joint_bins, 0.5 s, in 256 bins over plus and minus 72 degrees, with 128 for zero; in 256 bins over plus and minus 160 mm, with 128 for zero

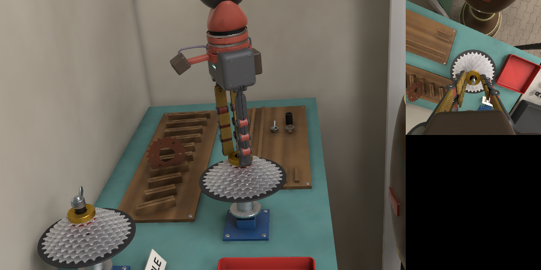R joints -5 -6 47 101 0 38 166, 471 41 153, -1 0 -100, -32 95 0, 39. Torso joints 248. Base. Camera 445 867 577, 9 -90 -43, -99 -4 -12

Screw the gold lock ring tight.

128 128 128 128 128 128 128 104 128 128 128 128
